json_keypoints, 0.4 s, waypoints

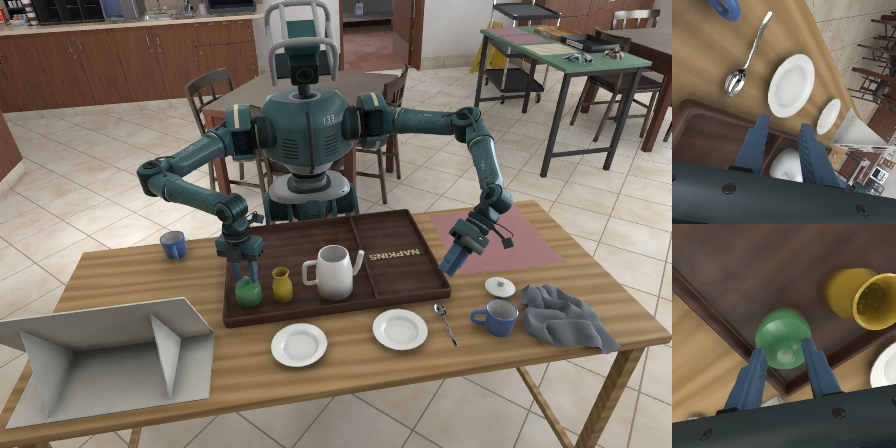R 495 -226 95, 1 2 -100, 43 90 2, 36. L 618 277 134, 30 -64 -71, 31 -64 71, 30. Base. Camera 1436 -107 863, -82 11 -56, 16 99 -4
{"right": {"points": [493.6, -228.1, 215.1, 482.5, -251.7, 94.6, 506.6, -200.7, 95.6]}, "left": {"points": [581.5, 353.8, 219.4, 625.4, 261.3, 152.0, 610.0, 293.3, 116.6]}, "base": [0.0, 0.0, 0.000]}

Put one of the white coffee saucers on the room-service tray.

{"right": {"points": [491.8, -230.8, 253.7, 480.3, -255.7, 133.1, 505.1, -201.8, 134.2]}, "left": {"points": [581.4, 353.9, 219.4, 625.3, 261.4, 152.1, 609.9, 293.4, 116.7]}, "base": [-0.2, 0.0, 0.000]}
